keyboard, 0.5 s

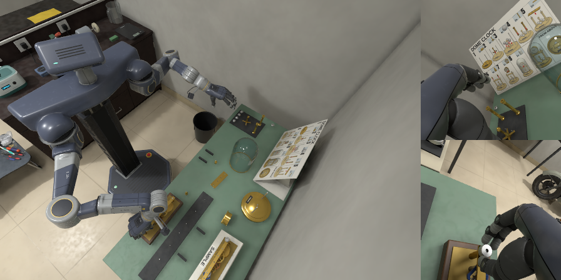R -230 1016 150, 0 100 0, -84 0 -55, 16, tips 15 31 124, 24 62 124, 6 61 124, -10 43 56, -22 41 51. L 125 851 749, 40 91 -5, -85 39 36, 96, tips 15 12 123, 21 -106 124, 4 -106 125, -13 -107 122, -28 -104 102. Base. Camera 1108, 6 85 53, 100 -7 0

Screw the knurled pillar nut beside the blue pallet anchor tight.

R> q39 z6 thumb 0 -3 0 index 0 2 1 middle 0 3 1 ring 0 -1 4 little 1 -2 3
